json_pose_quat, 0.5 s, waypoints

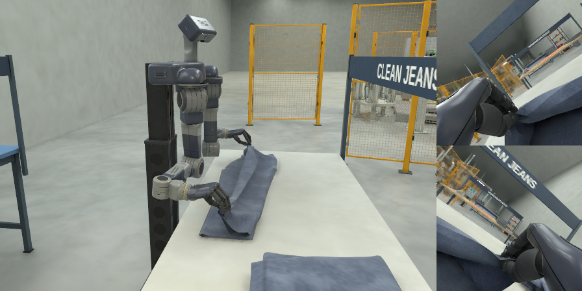R 247 -440 103, 71 0 -70, 70 -1 71, 0, tips 16 38 124, 22 51 126, 3 48 126, -12 48 122, -27 49 109. L 269 456 109, 71 -1 -71, -71 -1 -71, 0, tips 17 -41 123, 22 -52 126, 4 -48 125, -12 -47 122, -27 -49 109. Base. Camera 386 -1587 616, -14 96 -25, 99 14 0
{"right": {"position": [0.247, -0.440, 0.103], "rotation": [0.272, 0.655, 0.650, 0.273], "gripper": 0.000, "thumb": [0.016, 0.038, 0.124], "index": [0.022, 0.051, 0.126], "middle": [0.003, 0.048, 0.126], "ring": [-0.012, 0.048, 0.122], "little": [-0.027, 0.049, 0.109]}, "left": {"position": [0.269, 0.456, 0.109], "rotation": [0.268, -0.654, 0.652, -0.275], "gripper": 0.000, "thumb": [0.017, -0.041, 0.123], "index": [0.022, -0.052, 0.126], "middle": [0.004, -0.048, 0.125], "ring": [-0.012, -0.047, 0.122], "little": [-0.027, -0.049, 0.109]}, "base": [0.000, 0.000, 0.000]}

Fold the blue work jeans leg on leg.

{"right": {"position": [0.220, -0.441, 0.071], "rotation": [0.270, 0.655, 0.652, 0.268], "thumb": [0.022, 0.080, 0.099], "index": [0.018, 0.023, 0.111], "middle": [0.005, 0.035, 0.118], "ring": [-0.012, 0.047, 0.122], "little": [-0.027, 0.050, 0.109]}, "left": {"position": [0.246, 0.456, 0.078], "rotation": [0.268, -0.654, 0.652, -0.274], "thumb": [0.022, -0.079, 0.099], "index": [0.018, -0.024, 0.111], "middle": [0.005, -0.036, 0.118], "little": [-0.027, -0.050, 0.109]}}
